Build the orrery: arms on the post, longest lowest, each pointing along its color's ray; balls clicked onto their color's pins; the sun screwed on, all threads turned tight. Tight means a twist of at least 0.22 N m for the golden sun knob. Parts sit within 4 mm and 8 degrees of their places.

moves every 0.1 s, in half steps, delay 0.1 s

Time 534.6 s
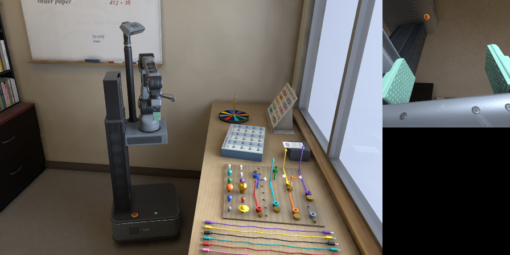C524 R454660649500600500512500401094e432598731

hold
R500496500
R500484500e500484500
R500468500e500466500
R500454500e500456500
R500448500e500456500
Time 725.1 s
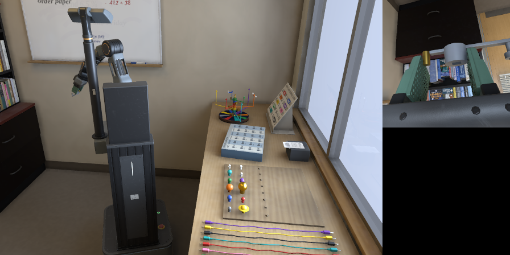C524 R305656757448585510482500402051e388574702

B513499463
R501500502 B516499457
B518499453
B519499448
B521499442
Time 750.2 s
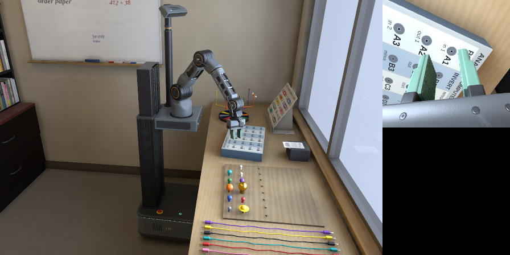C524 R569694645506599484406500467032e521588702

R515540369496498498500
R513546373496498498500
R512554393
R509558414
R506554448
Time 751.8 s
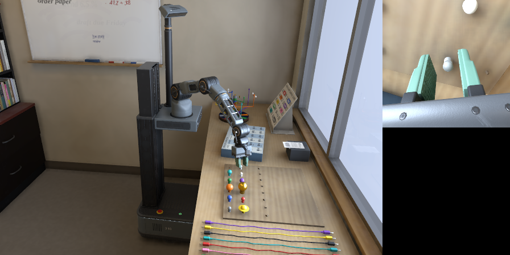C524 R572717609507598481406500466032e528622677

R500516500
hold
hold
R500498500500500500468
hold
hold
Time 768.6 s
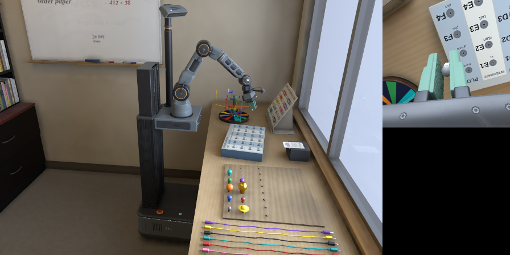C524 R608675731533593485458500409012e522579738

R539478630500476497500
R539478630500478497500
R539480632499480496500
R537480631499482496500
R536484626500488497500
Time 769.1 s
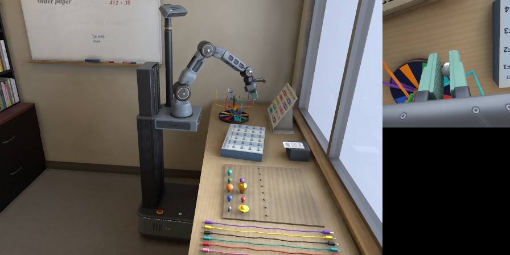C524 R618669766538592491478500403012e527582750

R534490618502492499500
R529498599
R522506578
R513514544
R507520518500498500500
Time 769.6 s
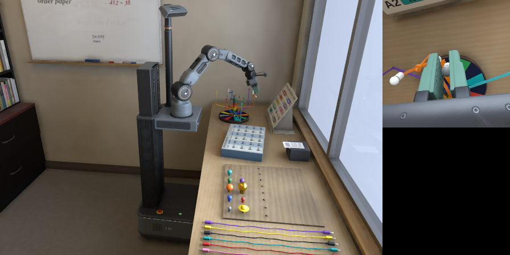C524 R626667794540592494484500401012e534591762

R501516504
hold
R499502498
hold
hold
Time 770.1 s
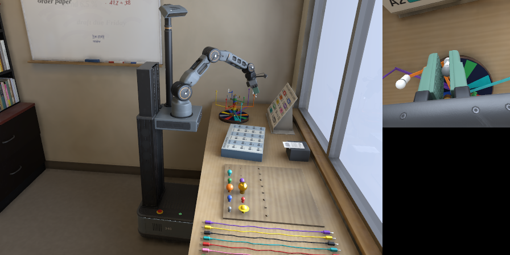C524 R626670797540592494485500401012e536593763

hold
R501504502
R504508502
R504510502
R500508500
R500508500
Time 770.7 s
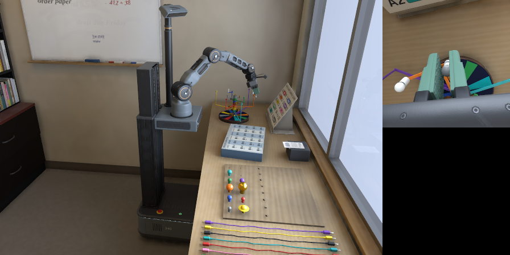C524 R627672797540592494485500401012e537594764

R500510500
R504516499503500503500
R507518496504500507500
R507518496505500509500
R507520496505500509500
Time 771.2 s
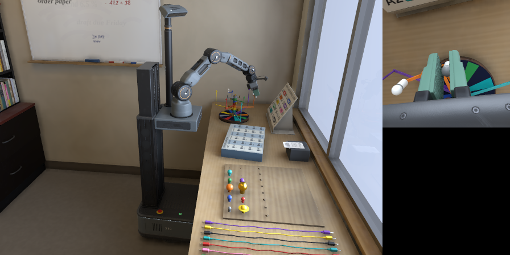C524 R628675797538593495485501401012e539596764

R507524496504500507500
R509530495501500507500
R505528496
R503520497
R499508498497500497500
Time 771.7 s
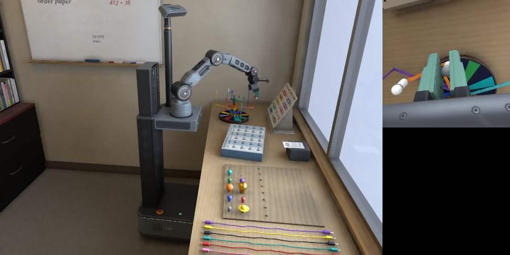C524 R629677796532595498485503401012e541599764

R497496500495500494500
R491486502494500490500
R490480503494500487500
R491482502495500491500
R497488503
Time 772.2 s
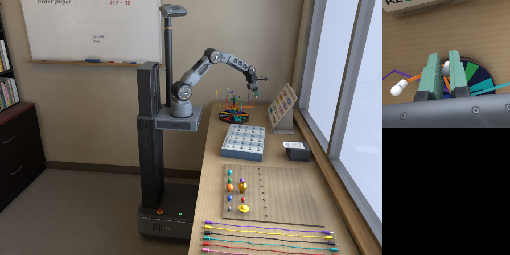C524 R627675797539592495485501401012e538595764

hold
R502496499
hold
hold
R502496499500500500511
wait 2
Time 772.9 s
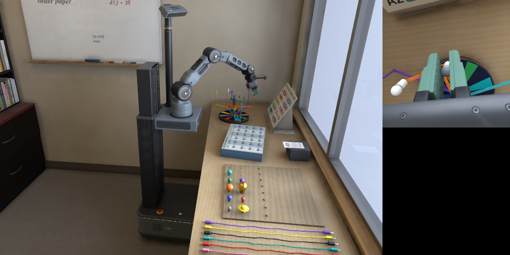C524 R626674797540591494485500401012e537594764

hold
R500498500
R500486500
R499472498
R498468491
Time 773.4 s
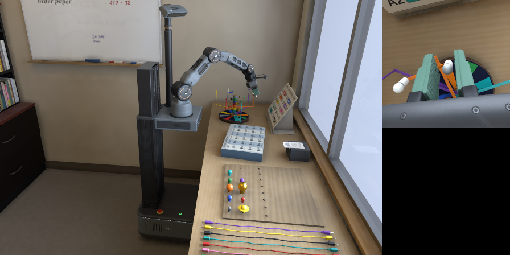C524 R627672797540591494485500401023e536594764

R496474480500500500519
R488484455500502500500
R479492426
R473500397500504500500
R468508378500508503500
